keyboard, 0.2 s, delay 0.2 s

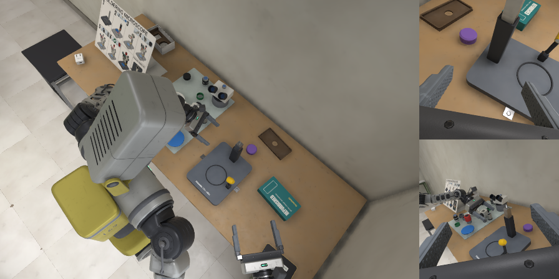R 191 810 98, -13 7 99, 99 1 13, 110. L 81 1038 526, 74 57 -34, -42 1 -91, 95. Base. Camera 1170, 6 90 43, 100 -7 0

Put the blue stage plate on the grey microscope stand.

L> a43 f6 w8 i1 q7 j3 z15
